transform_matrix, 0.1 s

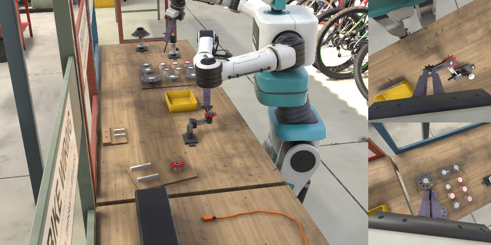R 526 -443 215, 32 -13 -94, -35 -94 2, 4. L 335 72 95, 0 0 -100, 10 99 0, 15. Base. Camera 346 1775 799, 4 -91 -42, -100 -4 -2
right matrix: 0.883 -0.345 0.318 0.526 -0.319 -0.938 -0.133 -0.443 0.344 0.016 -0.939 0.215; gripper: 0.004
left matrix: -0.995 0.103 0.000 0.335 0.103 0.995 -0.002 0.072 0.000 -0.002 -1.000 0.095; gripper: 0.015
base: 0.000 0.000 0.000

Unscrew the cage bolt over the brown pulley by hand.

right gripper: 0.000
left matrix: -0.849 0.529 -0.001 0.335 0.529 0.849 -0.002 0.072 0.000 -0.002 -1.000 0.095; gripper: 0.000
